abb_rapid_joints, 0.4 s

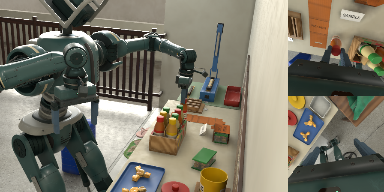R joints 108 72 -85 119 -74 107 -110, 359 -311 259, -1 -1 -100, -35 -94 1, 110. L joints 91 85 -92 114 -90 89 -136, 368 408 129, -1 0 -100, 26 -96 0, 28. Torso joints 367. Base. Camera 1011 -1000 703, -49 80 -35, 84 54 5
T_ROB_R: MoveAbsJ [107.8,71.6,-85.1,119.1,-74.1,106.6,-109.7], vmax, fine, tool0;
T_ROB_R: g_MoveTo 110.0;
T_ROB_L: MoveAbsJ [91.5,84.8,-92.4,113.9,-90.1,89.4,-135.7], vmax, fine, tool0;
T_ROB_L: g_MoveTo 28.4;
Set_torso [366.8];
Set_base [0.0,0.0,0.0];

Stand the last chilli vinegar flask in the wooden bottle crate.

T_ROB_R: MoveAbsJ [107.8,71.7,-85.1,119.1,-74.1,106.6,-109.7], vmax, fine, tool0;
T_ROB_L: MoveAbsJ [93.6,84.8,-89.8,113.9,-88.2,93.6,-135.5], vmax, fine, tool0;
T_ROB_L: g_MoveTo 22.3;
